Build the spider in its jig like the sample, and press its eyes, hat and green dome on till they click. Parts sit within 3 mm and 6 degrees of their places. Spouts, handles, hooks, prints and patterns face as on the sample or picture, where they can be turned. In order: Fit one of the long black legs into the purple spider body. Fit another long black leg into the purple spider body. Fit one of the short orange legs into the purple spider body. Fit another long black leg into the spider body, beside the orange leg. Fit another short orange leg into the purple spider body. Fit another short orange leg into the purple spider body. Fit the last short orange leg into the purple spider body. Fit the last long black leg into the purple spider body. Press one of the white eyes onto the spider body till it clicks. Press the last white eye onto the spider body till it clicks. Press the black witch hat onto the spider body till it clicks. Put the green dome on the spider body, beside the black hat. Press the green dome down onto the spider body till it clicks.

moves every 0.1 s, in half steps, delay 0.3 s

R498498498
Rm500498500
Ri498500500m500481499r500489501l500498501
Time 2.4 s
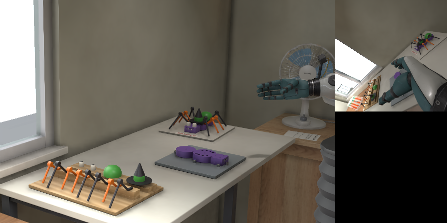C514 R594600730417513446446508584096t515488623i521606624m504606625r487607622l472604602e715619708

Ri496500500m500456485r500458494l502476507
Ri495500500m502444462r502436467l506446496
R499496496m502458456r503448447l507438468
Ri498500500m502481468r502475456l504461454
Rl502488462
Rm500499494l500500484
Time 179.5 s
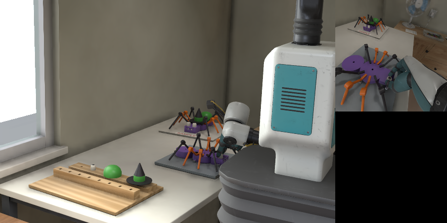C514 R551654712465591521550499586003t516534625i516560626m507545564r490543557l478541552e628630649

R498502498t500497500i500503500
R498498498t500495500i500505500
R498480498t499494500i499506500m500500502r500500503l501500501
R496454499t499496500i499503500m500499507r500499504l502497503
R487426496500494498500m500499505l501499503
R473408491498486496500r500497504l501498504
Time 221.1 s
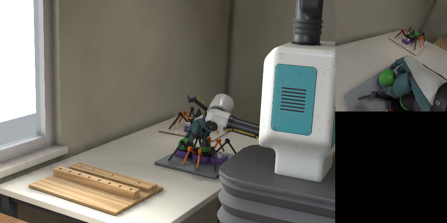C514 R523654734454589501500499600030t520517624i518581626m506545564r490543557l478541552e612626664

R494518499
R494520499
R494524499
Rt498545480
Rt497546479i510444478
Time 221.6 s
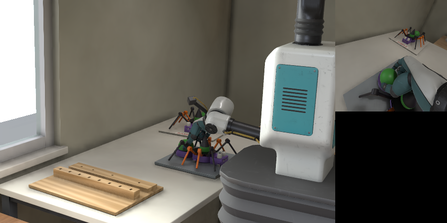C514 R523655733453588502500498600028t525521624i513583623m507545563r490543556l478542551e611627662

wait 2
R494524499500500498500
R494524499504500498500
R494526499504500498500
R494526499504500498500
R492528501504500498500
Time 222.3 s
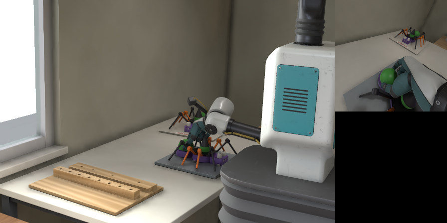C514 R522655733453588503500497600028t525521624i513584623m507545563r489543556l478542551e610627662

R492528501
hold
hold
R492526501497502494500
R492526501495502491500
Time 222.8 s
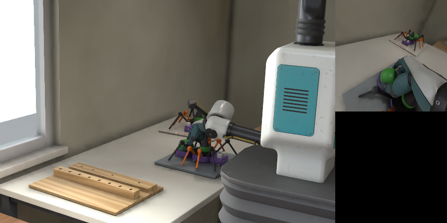C514 R522656733453588507500492600028t525522623i513585623m507545563r489543556l478542551e610629660

R492526501493500491500
R492526501493500491500
R492526501495500491500
R492526501497502490500
hold
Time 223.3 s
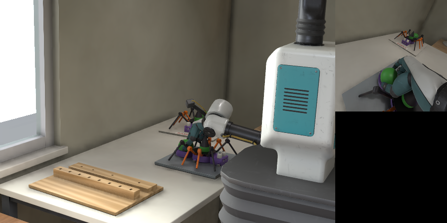C514 R522656733455589506500493600027t525523623i513585622m507545563r489543556l478542551e608629660

hold
R496514502t497541482i510445482
R498504502t495534488i508451488m500500499r500501499
R501498504t494527492i506458492
R500494502t493519496i505466497
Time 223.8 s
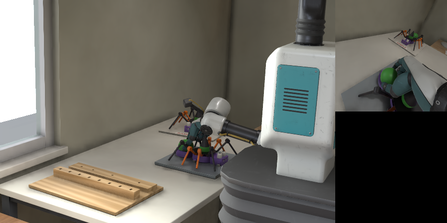C514 R522656733459591506501494600027t525523623i513585622m507545563r489543556l478542551e606629660

R500492500t493516496i504471497
R499492496t495516497i504477498
Rt497516497i503481498
Rt499515498i503483498
Rt500514498i502483498
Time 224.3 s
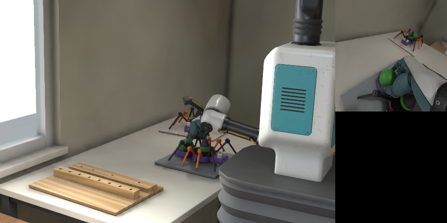C514 R522654734460591505501495600031t521517624i513581625m507545562r490544555l478542551e607628662

Ri501484498
Rt501513498i501485498
hold
R502494498t501512498
R502492498i501486499
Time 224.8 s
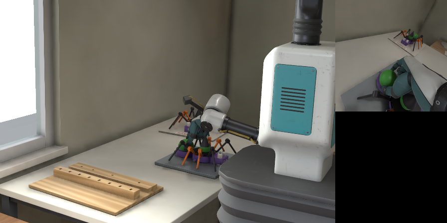C514 R522654734460592505501495600032t520515624i514581626m507545562r490544555l478542551e607628661

R500490498t501512499
Rt500513499
hold
hold
R500486498
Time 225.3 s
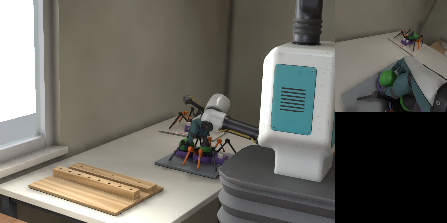C514 R523653734460592505501495600032t522515624i513580626m507545562r490544555l478542551e608628662

R500478498
hold
hold
R500496498
hold
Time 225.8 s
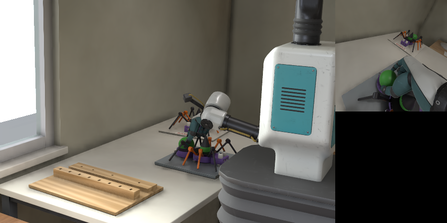C514 R523651734460592505501495600032t522515625i513580626m507545562r490544555l478542551e608627663

hold
R502498498499498506500
R504498498500498512500
R506498497500500514500
R504498498500500514500
R502502498
R500504498499500504500
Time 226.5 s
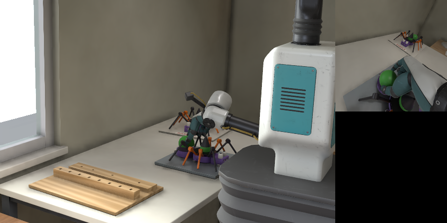C514 R523651734456590504500496600033t522515625i513580626m507545562r490544555l478542551e611626664

R500510498
R499516496
hold
hold
R500498498
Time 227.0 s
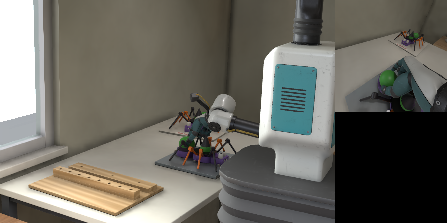C514 R523652734450587503501497600032t522515625i513580626m507545562r490544555l478542551e614625664

hold
hold
R500498498t500506499i501493499
Rt500501500i500500501
R500498498t500498500i500502500
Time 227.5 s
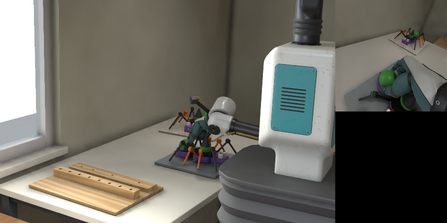C514 R523654734450587503501497600032t522515625i513580626m507545562r490544555l478542551e614626663

R500496498t500496500i500504500
R500486498502500498500t498494500i501504499m500499503r500499502l500499501
R498474498505502493500t495496500m500499506r501497504l501498505
R495464495516504480500t495498500i502501500r500498504l501499503
R491464491524508465500t496500500m500500506r500498507l501498505
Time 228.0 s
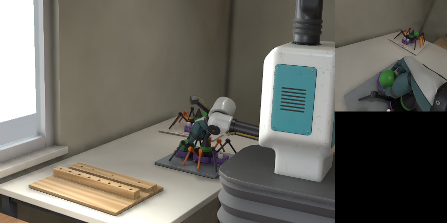C514 R523654734451587503501497600037t522512625i513583626m507545562r490544555l478542551e614626663

R489462491531510456500t497500500m500500506l500500503
R489466491532510453500m500500506l500500503
R491470493527508462500r500500502l500500502
R495474495519506473500r500500502
R499482496510504487500
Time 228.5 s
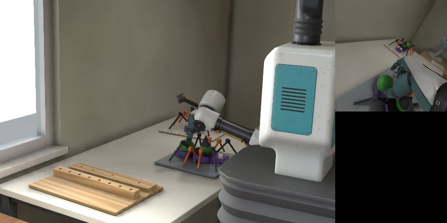C514 R523646733474594522503478598040t516509625i515585626m507544572r490540563l478540557e601631658

Rl501500501
R500496498500500498500
hold
hold
hold
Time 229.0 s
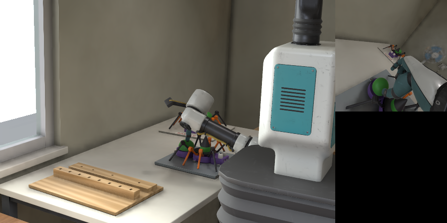C514 R522642733491594533502467594040t515509625i515585626m507544574r490540566l478540559e589634651

Rt504503500i500503500m500500501
Rt530519498i502518497m499499515r500499505l500500501
Rt551543486i506540487m497529545r498509535l499500517
Rt550564468i507543481m497581544r494551554l493520540
Rt520572455i510540474m499602515r493595532l483563537
Rt492557461i507521484m501578487r493595497l481578512
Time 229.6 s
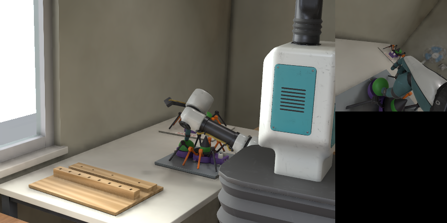C514 R522642733492594533502467594038t523513625i515590625m506543578r490540567l479540559e588634652

Rt484532478i504511490r498559477
Rt492510492i500499501m500508494l496523488
Rt497494505i493477519m499479513r501496503
Rt493479513i490446529m499431515r503454522l503479511
Rt482465513i492419523m501403482r506410504l510443508
